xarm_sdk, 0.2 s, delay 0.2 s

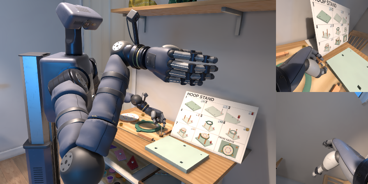R 427 -469 555, 99 -13 0, -13 -99 -7, 96, tips 15 -12 123, 21 106 124, 4 106 125, -13 107 122, -28 104 102. L 507 224 73, 20 -72 -66, -95 -31 4, 15, tips 15 -27 124, 16 -68 125, 6 -44 74, -10 -40 66, -22 -39 59. Base. Camera 227 -932 600, 11 96 -26, 99 -10 4
right.set_servo_cartesian([427.5, -469.2, 555.4, -88.7, -86.2, -99.0])
right.set_gripper_position(850)
right.move_thumb(14.9, -12.0, 123.1)
right.move_index(21.1, 105.7, 124.2)
right.move_middle(3.9, 106.4, 125.3)
right.move_ring(-12.5, 106.7, 121.6)
right.move_little(-28.2, 104.4, 102.2)
left.set_servo_cartesian([507.0, 224.1, 73.4, 176.3, -48.6, -69.4])
left.set_gripper_position(128)
left.move_thumb(14.9, -26.5, 123.7)
left.move_index(15.5, -68.5, 125.4)
left.move_middle(6.3, -43.6, 74.4)
left.move_ring(-9.7, -40.5, 65.8)
left.move_little(-21.5, -39.3, 59.1)
base.move(0.0, 0.0, 0.0)

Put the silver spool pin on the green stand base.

right.set_servo_cartesian([427.5, -469.6, 555.3, -88.8, -86.2, -99.0])
left.set_servo_cartesian([506.9, 222.7, 66.9, 176.3, -48.5, -69.4])
left.set_gripper_position(129)
left.move_thumb(15.2, -25.8, 123.7)
left.move_index(15.6, -68.0, 125.8)
left.move_middle(6.3, -43.7, 73.6)
left.move_ring(-9.8, -40.6, 65.5)
left.move_little(-21.2, -39.7, 58.2)
